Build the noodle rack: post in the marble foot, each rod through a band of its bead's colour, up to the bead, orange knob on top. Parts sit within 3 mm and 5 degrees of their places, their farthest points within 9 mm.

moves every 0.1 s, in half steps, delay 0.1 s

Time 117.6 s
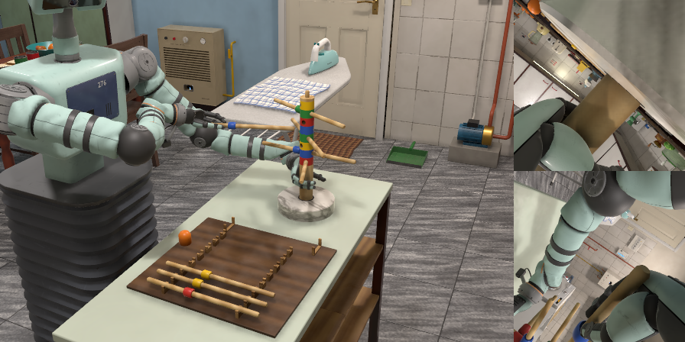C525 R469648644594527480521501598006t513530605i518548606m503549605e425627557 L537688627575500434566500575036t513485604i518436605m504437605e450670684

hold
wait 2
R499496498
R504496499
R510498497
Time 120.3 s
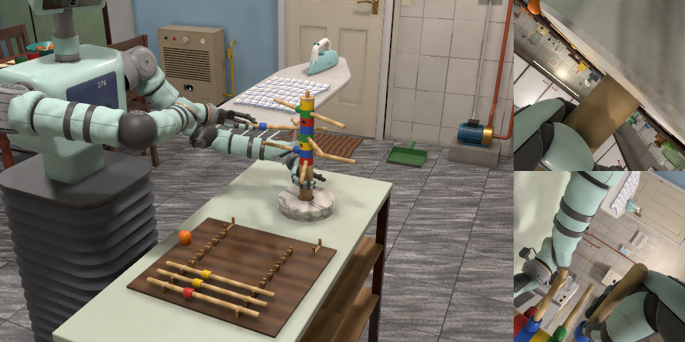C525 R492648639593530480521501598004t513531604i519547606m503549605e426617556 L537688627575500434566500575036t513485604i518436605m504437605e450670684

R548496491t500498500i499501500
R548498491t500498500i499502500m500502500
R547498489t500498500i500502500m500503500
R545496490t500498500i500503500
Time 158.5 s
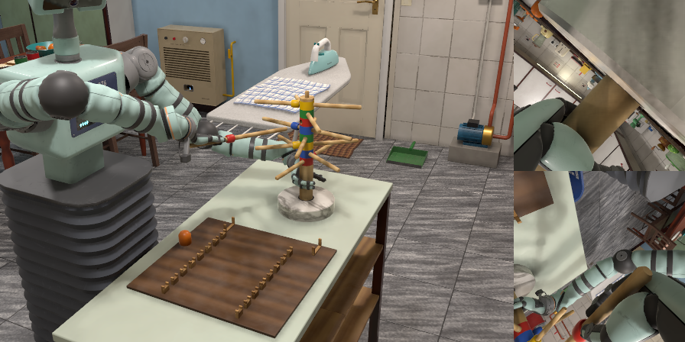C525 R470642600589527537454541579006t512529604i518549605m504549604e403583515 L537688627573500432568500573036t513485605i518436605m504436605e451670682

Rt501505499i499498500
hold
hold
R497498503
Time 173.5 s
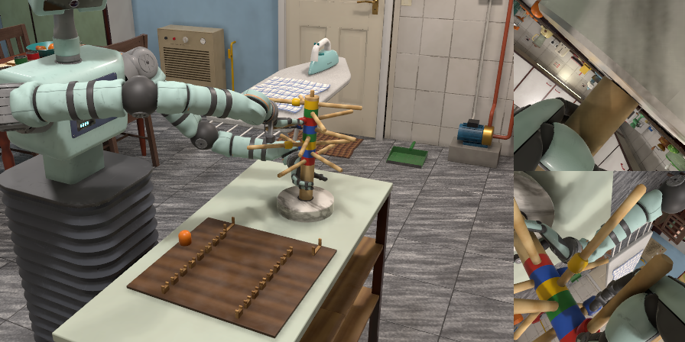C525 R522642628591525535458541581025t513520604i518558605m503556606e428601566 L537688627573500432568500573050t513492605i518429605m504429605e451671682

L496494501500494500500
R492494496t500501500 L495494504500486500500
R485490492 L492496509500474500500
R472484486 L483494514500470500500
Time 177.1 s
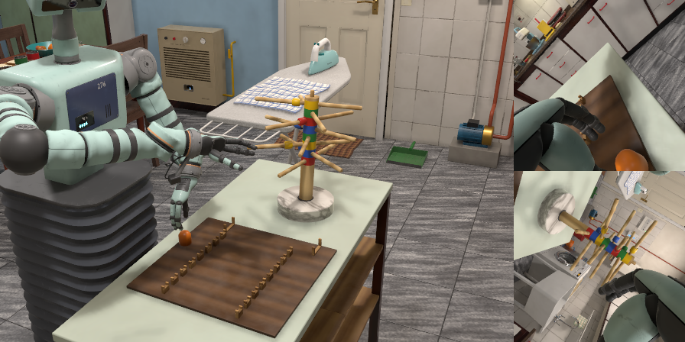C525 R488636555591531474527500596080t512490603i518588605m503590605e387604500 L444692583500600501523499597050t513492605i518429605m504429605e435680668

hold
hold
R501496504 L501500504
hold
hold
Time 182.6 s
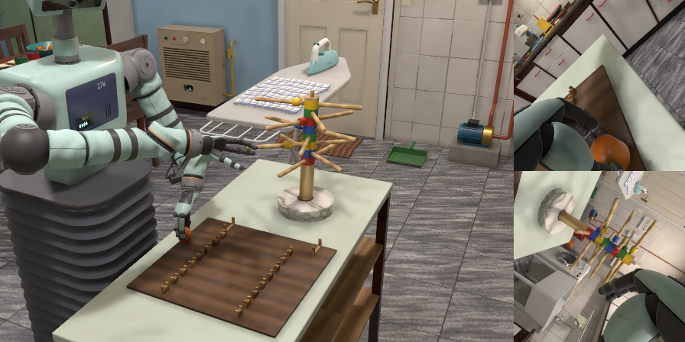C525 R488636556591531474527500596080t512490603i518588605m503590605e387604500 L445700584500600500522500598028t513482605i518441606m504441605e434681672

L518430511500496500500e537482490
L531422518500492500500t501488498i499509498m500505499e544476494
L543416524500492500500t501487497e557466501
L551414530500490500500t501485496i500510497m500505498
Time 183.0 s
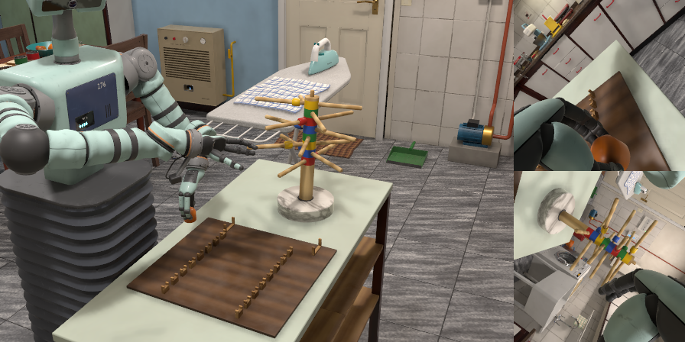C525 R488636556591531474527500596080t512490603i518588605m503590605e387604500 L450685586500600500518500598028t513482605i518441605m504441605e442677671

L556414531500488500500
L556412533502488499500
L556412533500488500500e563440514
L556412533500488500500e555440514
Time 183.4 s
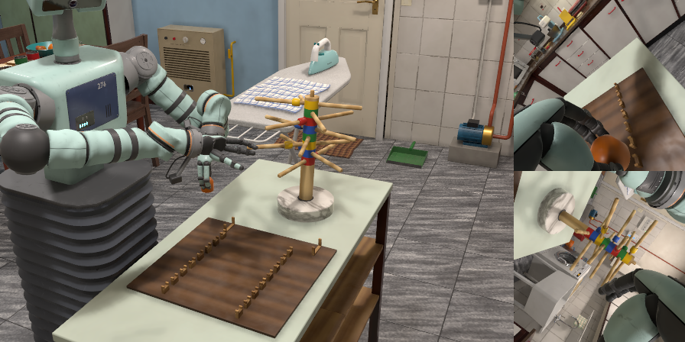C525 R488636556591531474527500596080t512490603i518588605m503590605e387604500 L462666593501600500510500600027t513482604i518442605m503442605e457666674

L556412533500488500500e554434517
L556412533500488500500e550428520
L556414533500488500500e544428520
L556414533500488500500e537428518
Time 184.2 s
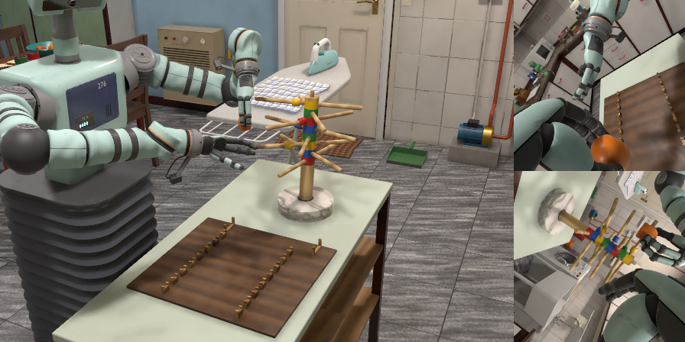C525 R488636556591531474527500596080t512490603i518588605m503590605e387604500 L488628607500600500492500600027t513482604i518442605m503442605e476635683

L558418536499486498500e514434510
L560426538499484498500e511440507
L569440539499478498500e506454506
L577460545499474498500e504468505
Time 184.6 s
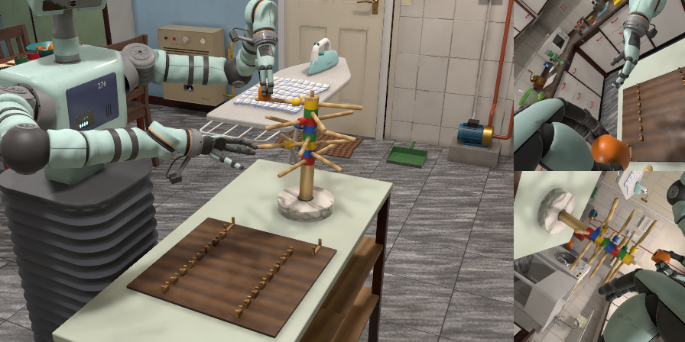C525 R488636556591531474527500596080t512490603i518588605m503590605e387604500 L502612615500600500481500598027t513482604i518442605m503442605e480620686

L585474549500470500500e501480504
L587486548500468500500
L577496545501474497500
L567504540501482497500
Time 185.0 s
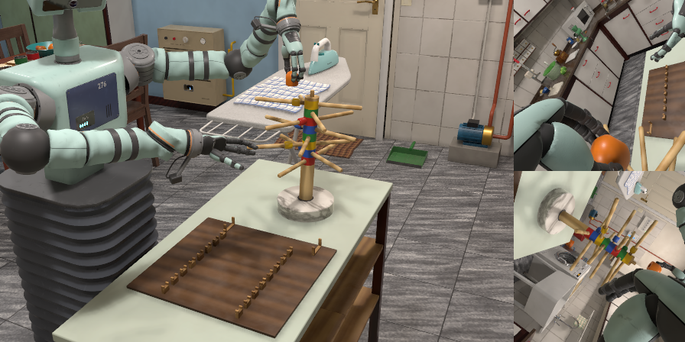C525 R489636556591531474527501596080t512490603i518588605m503590605e387604500 L523607627499600500458500591027t513482604i518442605m503442605e480614687

L554510531501490497500
L543514524
L528512516
L516506510
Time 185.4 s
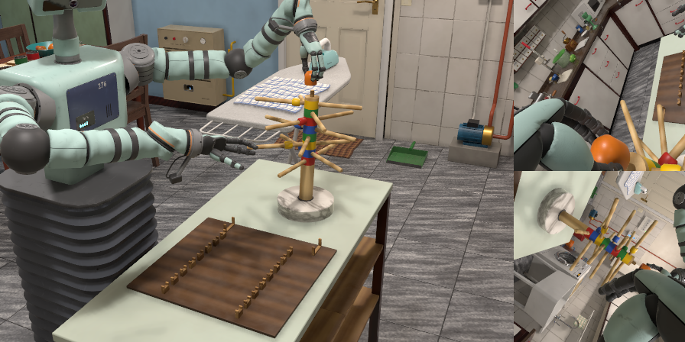C525 R489636556591531474527501596080t512490603i518588605m503590605e387604500 L533610632499600500455500589027t513482604i518442605m503442605e480614686

L506502505
Lt502485497
hold
L497496499
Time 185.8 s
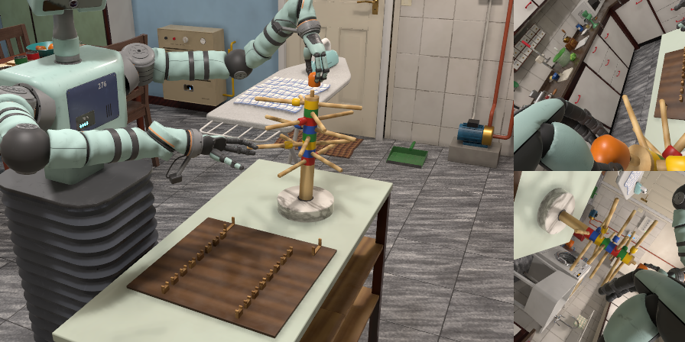C525 R488636556591531474527501596080t512490603i518588605m503590605e387604500 L534611633500600500455500589027t513482604i518442605m503442605e480614686

hold
hold
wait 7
L494500500498500501500
L494504500497498503500
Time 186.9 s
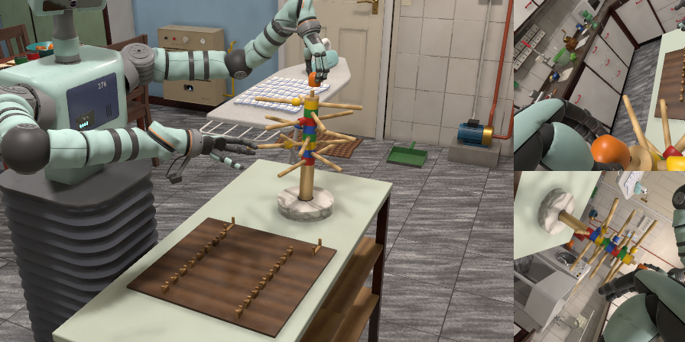C525 R489636556591531474527501596080t512490603i518588605m503590605e387604500 L534611633500600500455500589027t513482604i518442605m503442605e480614686

L494508502497498505500
L492512502497500505500
L494512500
L496510499
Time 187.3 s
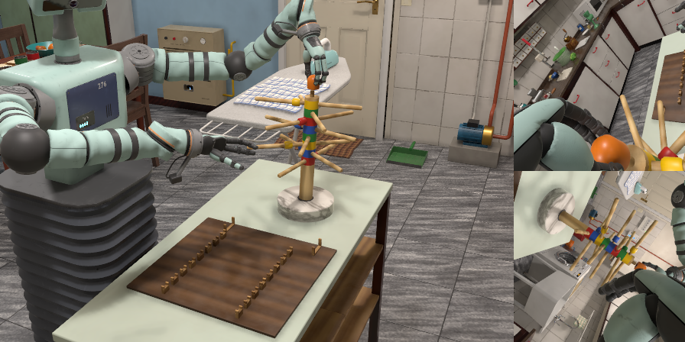C525 R488636556591531474527501596080t512490603i518588605m503590605e387604500 L534613633497600498454501589027t513482604i518442605m503442605e480616687

L496508501
hold
L497500499
L497500499
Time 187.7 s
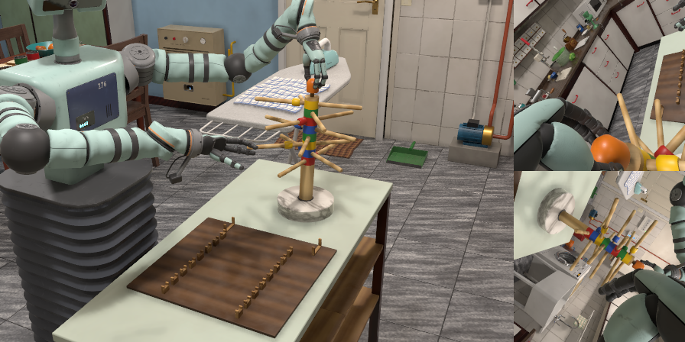C525 R488636556591531474527501596080t512490603i518588605m503590605e387604500 L533615633497600498454501589027t513482604i518442605m503442605e480617687

R498498501
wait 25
L498500501t502481495i499512497m501505499
L496502501t504470489i499519494m501509497
L496504499t505462483i499525491m501512496e499512492
L494506500i499525490
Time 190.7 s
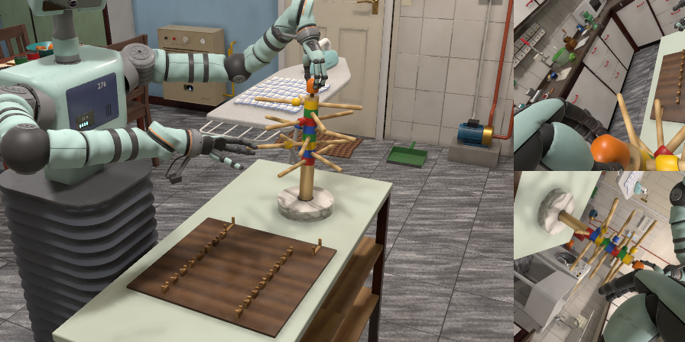C525 R488636556591531474527500596080t512490603i518588605m503590605e387604500 L533615633497600498454501589027t513481604i518442605m504442605e480618687

L491508499501500497500i496526489m500513495
L489506499i491527488
L489506497501500497500t509467484i488526488
L489508497501500496500
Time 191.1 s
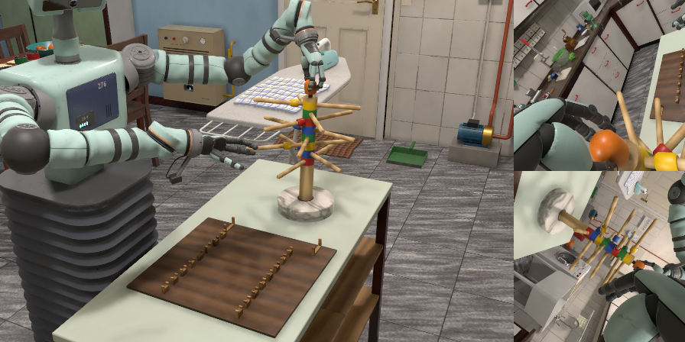C525 R488636556591531474527500596080t512490603i518588605m503590605e387604500 L532617633498600498454501589021t508477603i526444605m504443605e479620688

L489508499t511466484i497527489
L491508499501500497500
L493508498
L496506499502500499500
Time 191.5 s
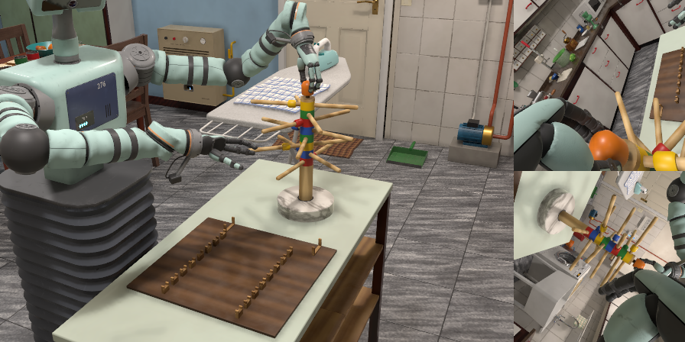C525 R488636556591531474527500596080t512490603i518588605m503590605e387604500 L530617632501600498454502589023t514478604i518442605m504445604e479622689

hold
L498504501i499527489m501509497
hold
hold
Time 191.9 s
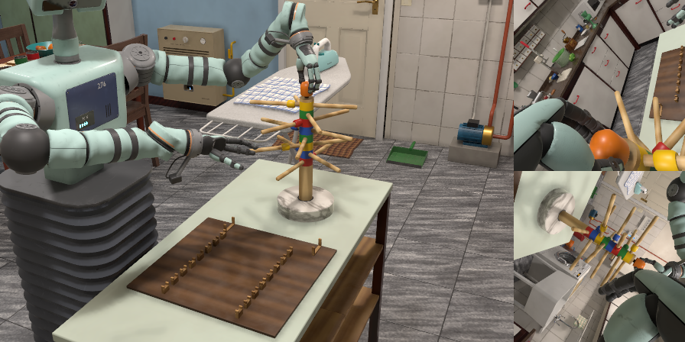C525 R488636556591531474527500596080t512490603i518588605m503590605e387604500 L530618632501600499454502589023t516479604i519441605m504445604e479622689

Lt503465484i495528488
hold
hold
hold
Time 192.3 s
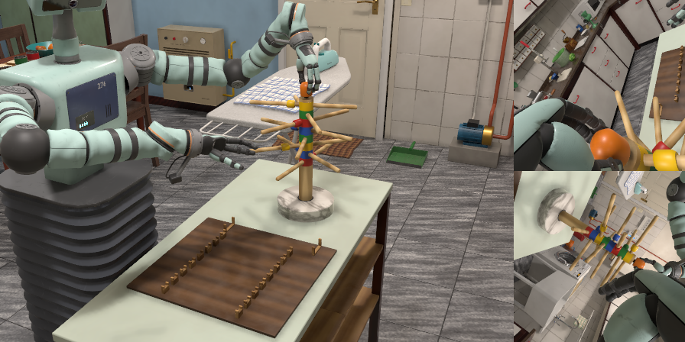C525 R488636556591531474527500596080t512490603i518588605m503590605e387604500 L530618632501600499454502589022t514478604i520442605m504445605e479622689

hold
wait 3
L498504501
L499506503
L499508503
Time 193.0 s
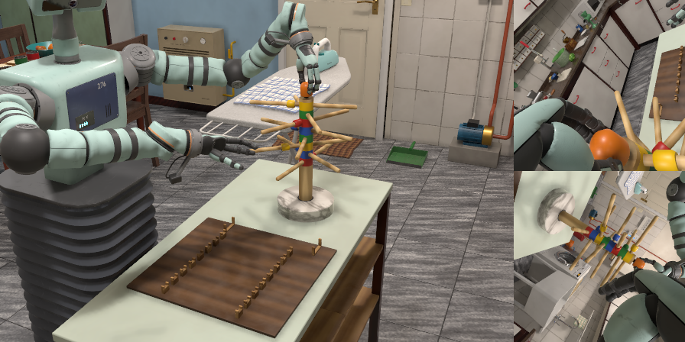C525 R488636556591531474527500596080t512490603i518588605m503590605e387604500 L530618632501600499454502589022t514478604i519442605m504445605e479622689

L501512502
L501514504
L501514504
hold
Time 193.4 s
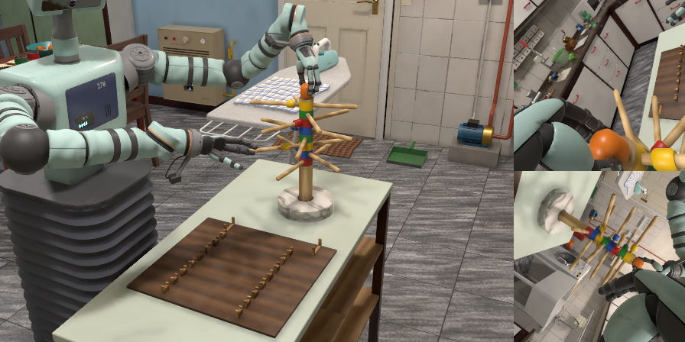C525 R488636556591531474527500596080t512490603i518588605m503590605e387604500 L530619632501600499454502589022t514478604i519442605m504445605e478623689

Lt503473490i498522492m500507497
L498502501t501490498i499508498m500502499
L498500501t500501500i500499500m500499500
Lt500501500i500499500m500498500
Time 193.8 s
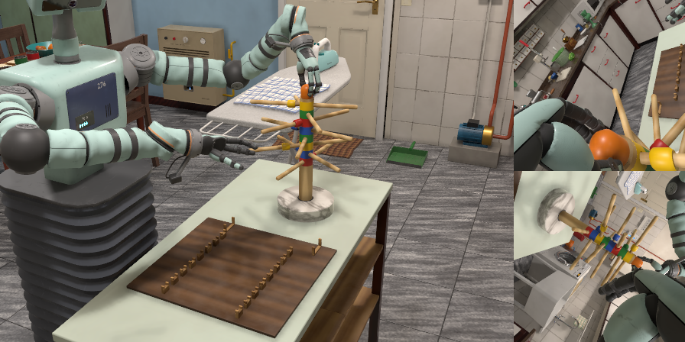C525 R488636556591531474527500596080t512490603i518588605m503590605e387604500 L530620632501600499454501589023t514479604i519441605m504445605e478623690

Lt500501500i500498500m500498500
Lt500501500i500498500m500497500
Lt500505500i500495500m500494500
Lt500511500i499491500m500489501
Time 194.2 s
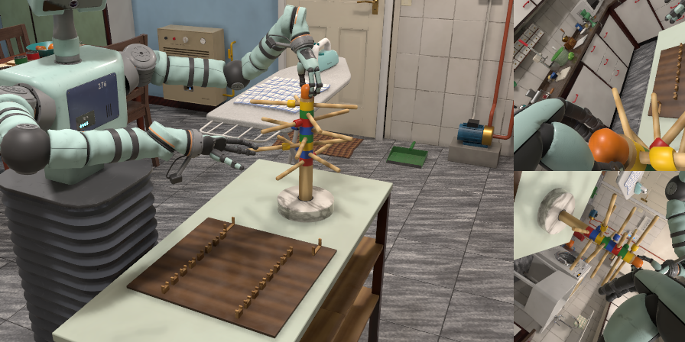C525 R489636556591531474527501596080t512490603i518588605m503590605e387604500 L530621632501600499454501589028t514482604i519439606m504443605e478624690

L498494501t499509500i499494500
L498486501t499505500i499497500m500494500
L496478499t499501500
L496466499i499500500
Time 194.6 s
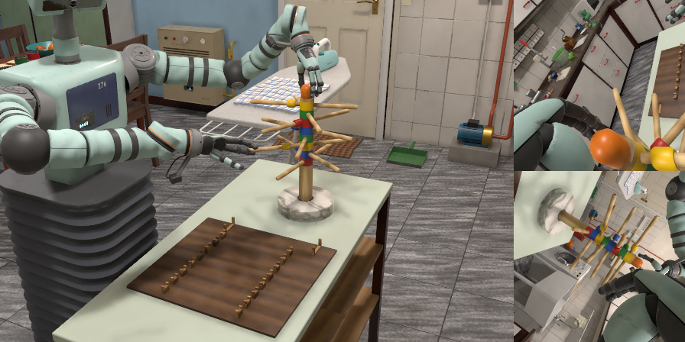C525 R488636556591531474527501596080t512490603i518588605m503590605e387604500 L530619633501600499454501589046t513491604i519432606m504432605e478623690

L496458501
L496462499
L497474499
L498486501
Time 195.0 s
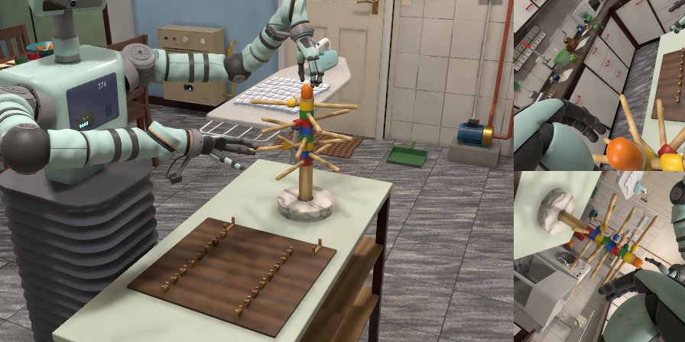C525 R488636556591531474527501596080t512490603i518588605m503590605e387604500 L530612632501600499454501589046t513491604i518432606m504432605e479617689

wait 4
L496496499
hold
L496496499
L496496499
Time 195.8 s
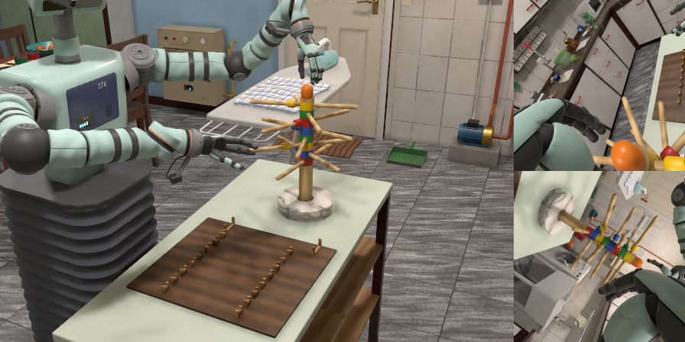C525 R488636556591531474527501596080t512490603i518588605m503590605e387604500 L530611632501600499454501589046t513491604i518432606m504432605e479616689

hold
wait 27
R492500509t500510501i499495500m500494500
R487506519499498498500
R481512533499494498500m500494500
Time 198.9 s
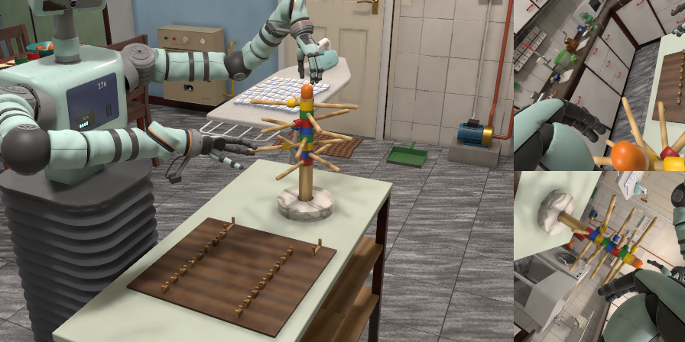C525 R488637557592531474527501596078t513495604i518584606m503587605e387604500 L530611632501600499454501589046t513491604i518432606m504432605e479616689

R475518546499492498500t500507500i500501499m500494500
R471522553501490496500t500507500m500494500
R472524557501490496500t500507500m500494500
R475524560501490496500t500507500i501508498m500495500
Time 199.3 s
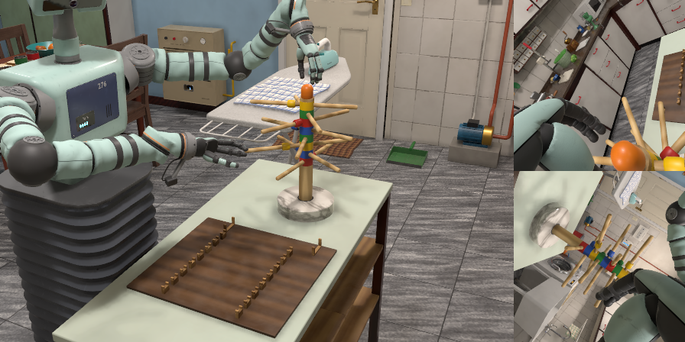C525 R483641568594529480521500598063t513504604i517580607m503579605e389610500 L530611632501600499454501589046t513491604i518432606m504432605e479616689

R476524562499490496500t500506500m500495500
R478522562499490496500t500505500m500495500
R478522564501490496500t500505500m500495500
R481522565501490496500m500495500
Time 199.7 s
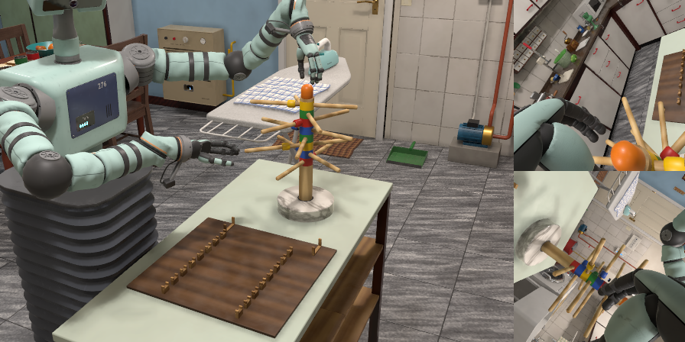C525 R478647582596526487514500599057t513511604i518587605m503573605e393619504 L530611632501600499454501589046t513491604i518432606m504432605e479616689

R484522564499488496500t500503500m500495500
R486522563499488496500t500503500m500495500
R489522564501490496500t500503500m500495500
R489520566501490496500m500495500
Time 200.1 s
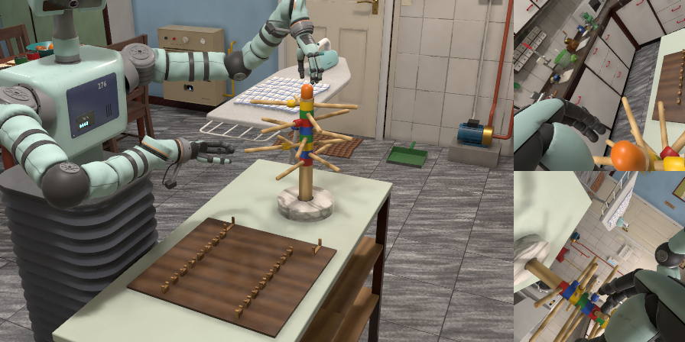C525 R476653596597523494506500600050t513514604i518587605m503567605e398628510 L530611632501600499454501589046t513491604i518432606m504432605e479616689

R493518565501488496500t500502500m500495500
R495520564501488496500t500502500m500496500
R497520564499490496500t500502500m500495500
R500516561499490496500t500502500m500496500
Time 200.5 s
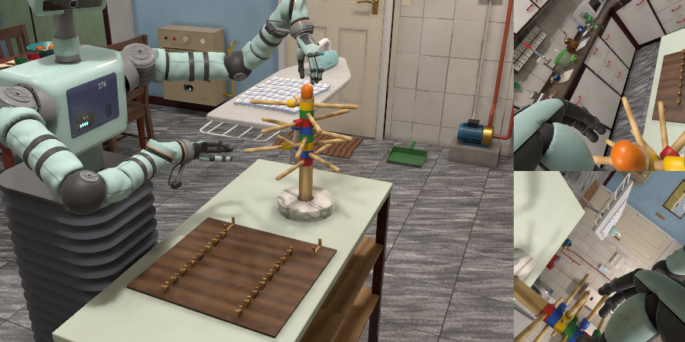C525 R475658611598520502498500600045t513517604i518587605m503561605e404637519 L530611632501600499454501589046t513491604i518432606m504432605e479616689

R501514556501490497500t500502500m500496500
R499510542501492497500t500502500m500496500
R498504526t500502500m500496500
R497500511t500502500m500496500
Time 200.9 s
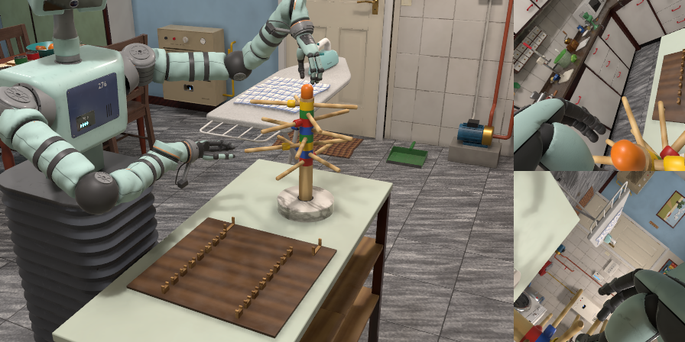C525 R476661622598518508492500600040t513519604i518587605m503556605e408642528 L530611633501600499454501589046t513491604i518432606m504432605e479616689

Rt500502500m500496500
Rt500502500m500496500
Rt500502500m500495500
Rt500502500m500495500
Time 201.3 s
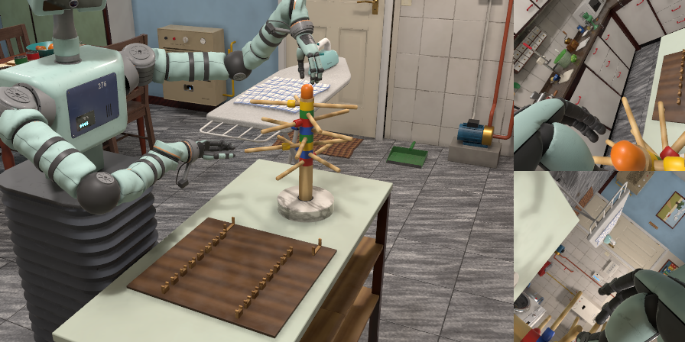C525 R476661623598518508492500600036t513521604i518587605m503551605e408642529 L530611632501600499454501589046t513491604i518432606m504432605e479616689

Rt500502500
R497496499t500502500
R497496497t500503500
hold
Rt500503500
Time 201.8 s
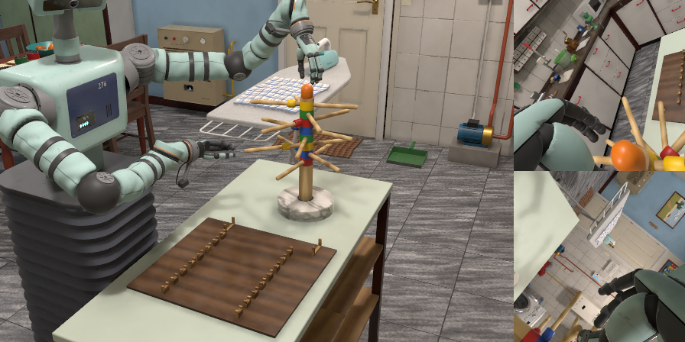C525 R476661623598518508492500600031t513523604i518587605m503547605e408642529 L530611632501600499454501589046t513491604i518432606m504432605e479616689

hold
Rt500502500
Rt500502500
Rt500503500
hold
Rt500503500
Rt500503500
Rt500499500i500499500
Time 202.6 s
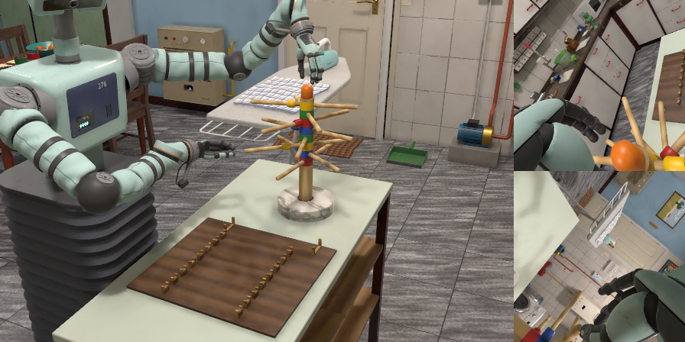C525 R476661623598518508492500600025t513530604i518587605m503547605e408642529 L530611632501600499454501589046t513491604i518432606m504432605e479616689

Rt500502499i500496501m500498500
Rt499501500i500497500m500500501
Ri500495500m500501500
Ri500496500m500501500
Ri500495500
Ri500495500
hold
Ri500495500
Ri500495500
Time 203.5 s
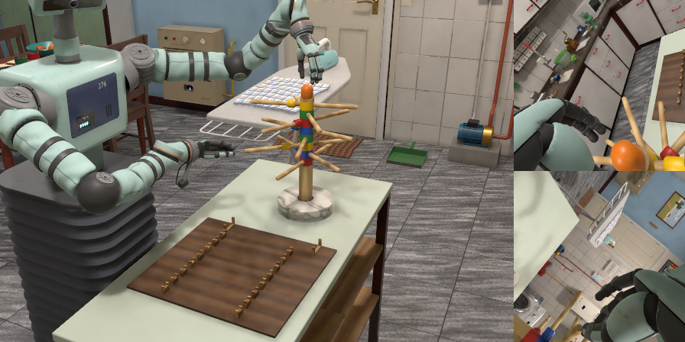C525 R476661623598518508492500600018t512531604i518576605m503547605e408642529 L530611632501600499454501589046t513491604i518432606m504432605e479616689

Ri500495500
Ri500495500
Ri500495500
Ri500495500
Ri500495500
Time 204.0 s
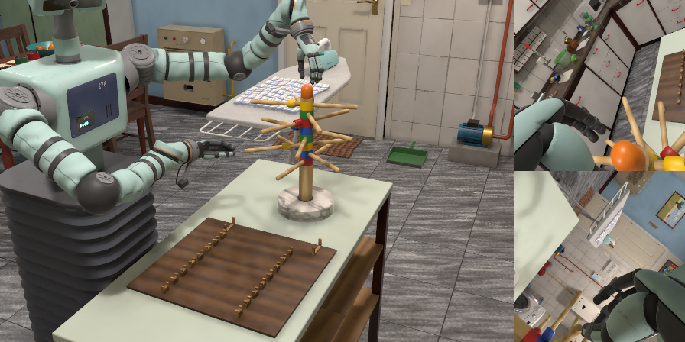C525 R476661623598518508492500600015t512531604i518569605m503547605e408642529 L530611632501600499454501589046t513491604i518432606m504432605e479616689

Ri500495500
Ri500495500
Ri500495500
Ri500495500
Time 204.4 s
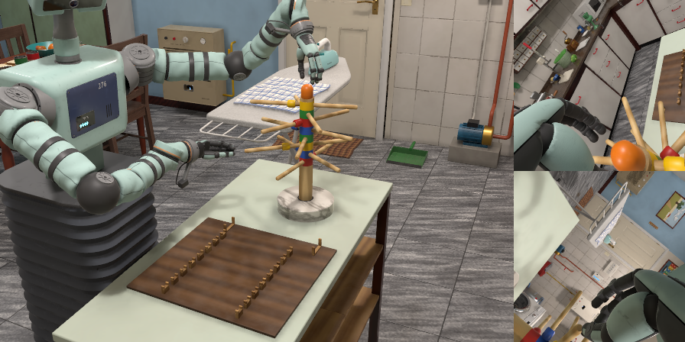C525 R476661623598518508492500600011t512531604i518563605m503547605e408642529 L530611632501600499454501589046t513491604i518432606m504432605e479616689

Ri500495500
Ri500495500
Ri500495500
Ri500494500
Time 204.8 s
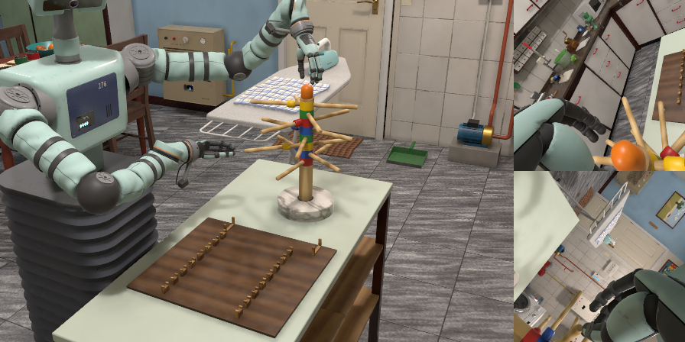C525 R476661623598518508492500600008t512531604i518557605m503547605e408642529 L530611632501600499454501589046t513491604i518432606m504432605e479616689

Rt500503500i500494500m500497500
R499498498t500504500i500494500m500495500
R502500499t500504500i500494500m500495500
R506500500t500504500i500494500
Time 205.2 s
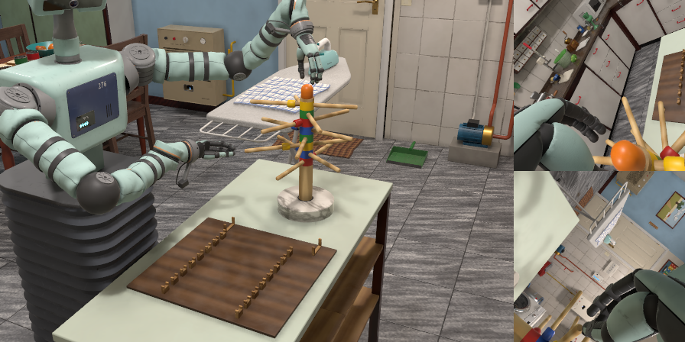C525 R476661623598518508492500600002t512533604i518550606m503545605e408642529 L530611632501600499454501589046t513491604i518432606m504432605e479616689

R508502499i500494500
R509502501t501504499i500496499m500498499
R509502501t502516493i499489495m501494497
R506500500t502517493i499489495
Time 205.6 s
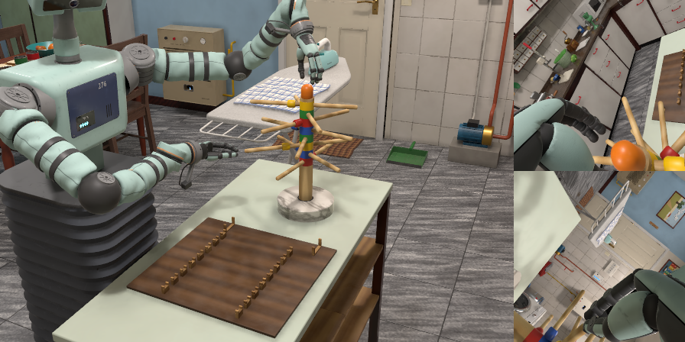C525 R478662623598518508492500600000t512536605i518545606m503542606e409643530 L530611632501600499454501589046t513491604i518432606m504432605e479616689

R504500499t501512496i499493497m500496498
Rt501502499i499498499m500499499
Rt500501499i500498499m499500500
Ri500498499
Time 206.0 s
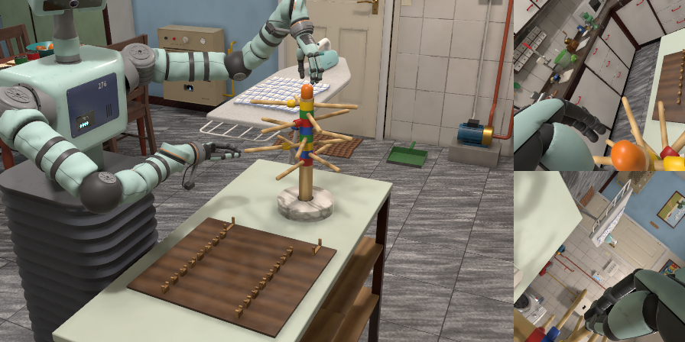C525 R480663623598518508492500600000t512538604i518544605m503541605e409643530 L530611632501600499454501589046t513491604i518432606m504432605e479616689

Rm500499500
hold
R501496502
R503496503
R508494506
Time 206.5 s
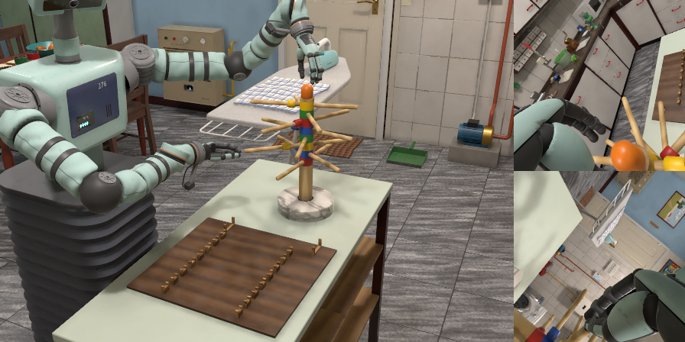C525 R480663623598518508492500600000t512537604i518545605m503541605e409643531 L530611632501600499454501589046t513491604i518432606m504432605e479616689

R513494507
R516494503
R517494501
R517494501
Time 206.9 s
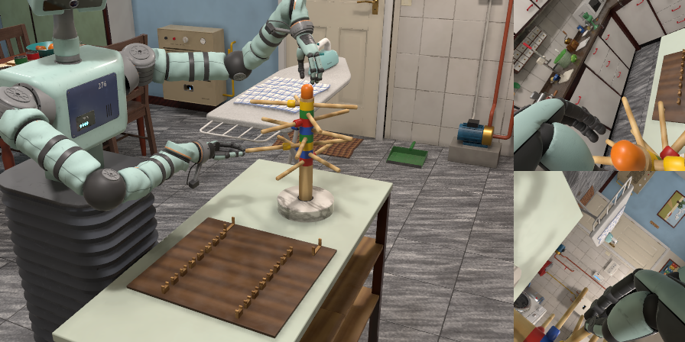C525 R483662625598518508491500600000t512537604i518545605m503541605e411642533 L530611632501600499454501589046t513491604i518432606m504432605e479616689

R515494502
R513494502
R511494501
R508494499
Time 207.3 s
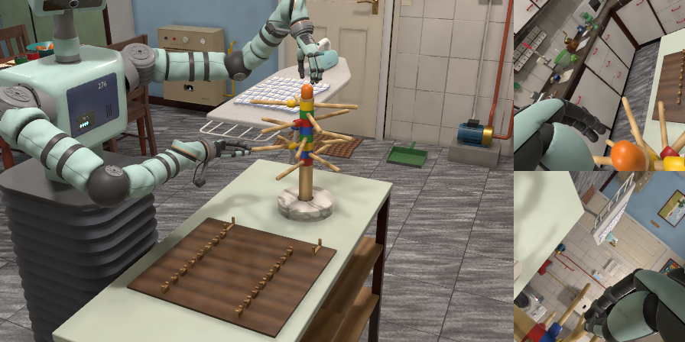C525 R487662625598518508491500600000t512537604i518545605m503541605e412641534 L530611632501600499454501589046t513491604i518432606m504432605e479616689

R506496500
R500496500
R489496499
R477492499
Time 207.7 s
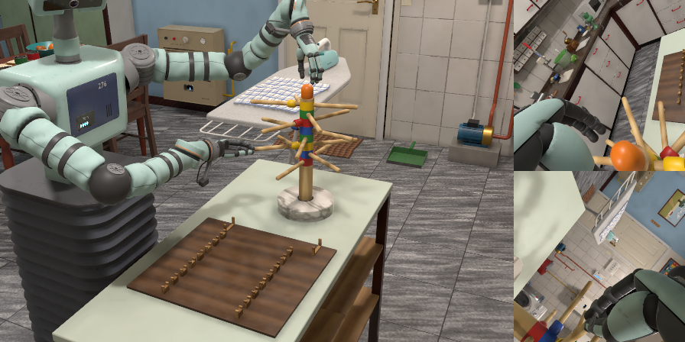C525 R489661625598518508492500600000t512537604i518545605m503541605e413641535 L530611632501600499454501589046t513491604i518432606m504432605e479616689

R466486500e498488488
R464472511e506478492
R465458523
R472448530
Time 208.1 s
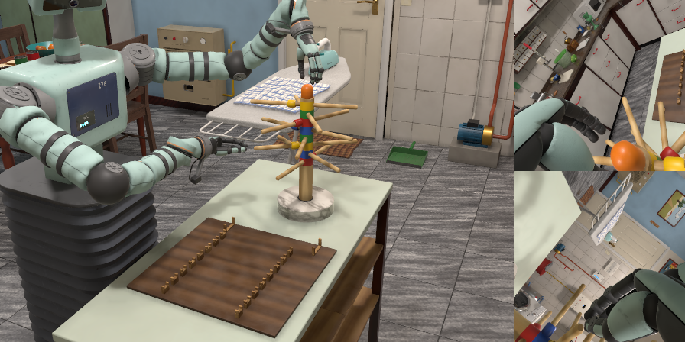C525 R483658626598518508492500600000t512537604i518545605m503541605e413638533 L530611632501600499454501589046t513491604i518432606m504432605e479616689

R478438536t501504499i499497499
R487436538
R493436538
R499434538t500503499i500497499
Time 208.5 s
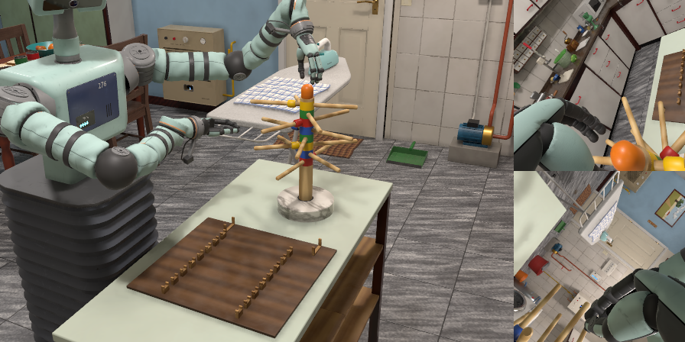C525 R479647634598518508492500600000t512537604i518545605m503541605e418630537 L530611633501600499454501589046t513491604i518432606m504432605e479616689

R508436537
R513446529
R514460519
R513476508
